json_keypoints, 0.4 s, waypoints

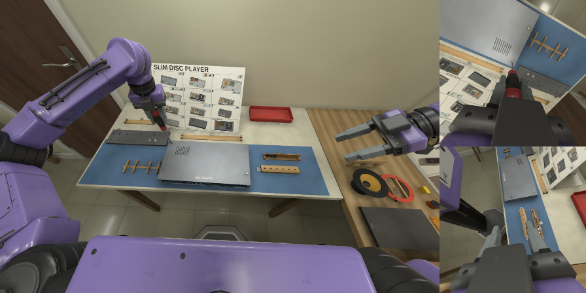R 361 -332 258, 2 71 -71, 100 -3 0, 55. L 500 239 205, 1 0 -100, -21 98 0, 30. Base. Head 2 55. Camera 121 2 589, 57 2 -82, 4 -100 0
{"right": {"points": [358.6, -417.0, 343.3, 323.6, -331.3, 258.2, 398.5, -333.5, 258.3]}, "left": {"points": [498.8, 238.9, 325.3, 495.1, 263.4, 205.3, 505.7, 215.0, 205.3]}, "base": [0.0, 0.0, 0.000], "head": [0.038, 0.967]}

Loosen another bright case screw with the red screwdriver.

{"right": {"points": [359.2, -417.0, 343.1, 324.2, -331.3, 258.0, 399.1, -333.4, 258.0]}, "left": {"points": [502.2, 234.3, 323.3, 492.6, 236.1, 203.3, 512.4, 233.0, 203.3]}}
